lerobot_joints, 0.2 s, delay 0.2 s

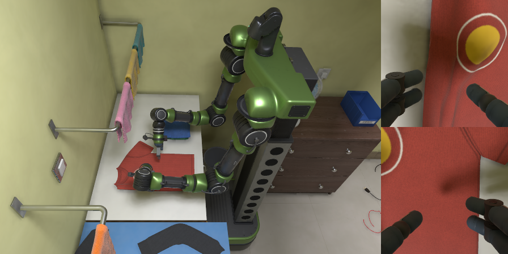R joints -16 3 109 42 -95 116, 457 -30 861, 0 7 -100, 0 -100 -7, 48, tips 0 -33 145, 12 32 146, -12 32 146. L joints 7 8 101 56 -106 101, 505 157 866, 0 -22 -97, 0 -97 22, 48, tips 0 33 145, 12 -32 147, -12 -32 147. Torso joints 619. Base. Camera 355 887 2075, -5 -68 -73, -100 2 5
{"right_j1.pos": -15.7, "right_j2.pos": 2.9, "right_j3.pos": 108.6, "right_j4.pos": 42.1, "right_j5.pos": -95.1, "right_j6.pos": 116.0, "right_grip.pos": 38, "right_thumb_x.pos": 0.0, "right_thumb_y.pos": -33.2, "right_thumb_z.pos": 145.3, "right_index_x.pos": 11.5, "right_index_y.pos": 31.6, "right_index_z.pos": 146.4, "right_middle_x.pos": -11.5, "right_middle_y.pos": 32.0, "right_middle_z.pos": 146.4, "left_j1.pos": 7.4, "left_j2.pos": 7.8, "left_j3.pos": 100.8, "left_j4.pos": 55.6, "left_j5.pos": -106.5, "left_j6.pos": 100.8, "left_grip.pos": 38, "left_thumb_x.pos": 0.0, "left_thumb_y.pos": 33.1, "left_thumb_z.pos": 145.1, "left_index_x.pos": 11.5, "left_index_y.pos": -31.9, "left_index_z.pos": 146.7, "left_middle_x.pos": -11.5, "left_middle_y.pos": -32.1, "left_middle_z.pos": 146.5, "t1.pos": 619.4, "forward.pos": 0.0, "left.pos": 0.0, "turn_left.pos": 0.0}

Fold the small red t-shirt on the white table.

{"right_j1.pos": -12.0, "right_j2.pos": 14.0, "right_j3.pos": 94.0, "right_j4.pos": 42.2, "right_j5.pos": -95.1, "right_j6.pos": 111.0, "right_grip.pos": 38, "right_thumb_x.pos": 0.0, "right_thumb_y.pos": -33.4, "right_thumb_z.pos": 145.3, "right_index_x.pos": 11.5, "right_index_y.pos": 31.7, "right_index_z.pos": 146.3, "right_middle_x.pos": -11.5, "right_middle_y.pos": 32.2, "right_middle_z.pos": 146.4, "left_j1.pos": 0.8, "left_j2.pos": -2.9, "left_j3.pos": 114.3, "left_j4.pos": 50.0, "left_j5.pos": -104.7, "left_j6.pos": 106.1, "left_grip.pos": 38, "left_thumb_x.pos": 0.0, "left_thumb_y.pos": 33.4, "left_thumb_z.pos": 145.2, "left_index_x.pos": 11.5, "left_index_y.pos": -32.0, "left_index_z.pos": 146.6, "left_middle_x.pos": -11.5, "left_middle_y.pos": -32.2, "left_middle_z.pos": 146.5, "t1.pos": 619.4, "forward.pos": 0.0, "left.pos": 0.0, "turn_left.pos": 0.0}
